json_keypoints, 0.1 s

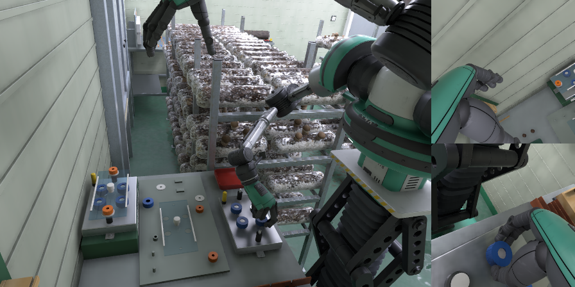R 258 -125 54, -1 0 -100, -55 84 1, 32, tips 11 22 124, 25 68 125, 6 71 125, -10 43 56, -22 42 51. L 533 -50 605, 0 0 -100, -100 0 0, 96, tips 15 12 123, 21 -106 124, 4 -106 125, -13 -107 122, -28 -104 102. Base. Camera 603 526 720, -22 -85 -48, -97 22 6
{"right": {"points": [258.6, -125.3, 173.8, 271.9, -147.1, 53.7, 243.4, -103.3, 53.9], "thumb": [11.2, 22.4, 124.1], "index": [24.7, 68.5, 125.1], "middle": [6.4, 70.7, 125.1], "ring": [-10.0, 42.9, 55.6], "little": [-21.8, 42.0, 50.5]}, "left": {"points": [533.3, -50.5, 724.7, 475.1, -50.2, 604.7, 591.1, -50.2, 604.6], "thumb": [15.0, 12.0, 123.1], "index": [21.1, -105.7, 124.2], "middle": [4.0, -106.2, 125.3], "ring": [-12.6, -106.9, 121.5], "little": [-28.1, -104.4, 102.2]}, "base": [0.0, 0.0, 0.000]}

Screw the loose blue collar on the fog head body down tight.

{"right": {"points": [258.6, -125.4, 174.4, 272.9, -148.8, 54.3, 242.6, -101.7, 54.6], "thumb": [12.1, 20.0, 124.1], "index": [24.8, 71.7, 125.1], "middle": [6.4, 72.3, 125.1], "ring": [-9.9, 42.5, 55.9], "little": [-21.4, 41.9, 50.5]}, "left": {"points": [533.2, -50.4, 724.7, 475.1, -50.2, 604.8, 591.1, -50.2, 604.7]}, "base": [-0.1, -0.1, 0.000]}
